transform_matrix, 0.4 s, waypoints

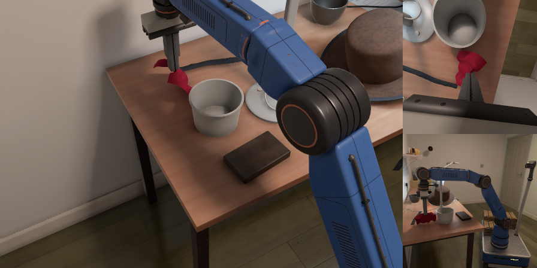R 752 -737 853, -1 0 -100, 89 45 -1, 2. Camera 672 137 1559, 1 -66 -75, -100 1 -2
matrix: -0.453 0.891 -0.007 0.752 0.891 0.453 0.001 -0.737 0.004 -0.006 -1.000 0.853; gripper: 0.002

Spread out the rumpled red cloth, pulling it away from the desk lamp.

matrix: -0.461 0.887 0.000 0.801 0.887 0.461 0.002 -0.712 0.001 0.001 -1.000 0.794; gripper: 0.000
